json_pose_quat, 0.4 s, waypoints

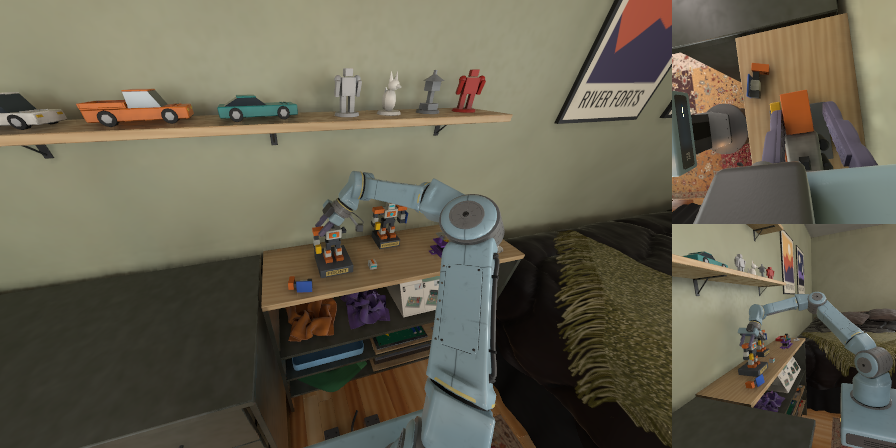R 621 67 165, -1 64 -77, 100 4 2, 39. Base. Camera 27 164 587, 81 -20 -55, -23 -97 0
{"arm": {"position": [0.621, 0.067, 0.165], "rotation": [0.239, -0.648, -0.680, -0.245], "gripper": 0.039}, "base": [0.000, 0.000, 0.000]}

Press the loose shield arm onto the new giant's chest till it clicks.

{"arm": {"position": [0.618, 0.053, 0.190], "rotation": [0.242, -0.651, -0.678, -0.241]}}
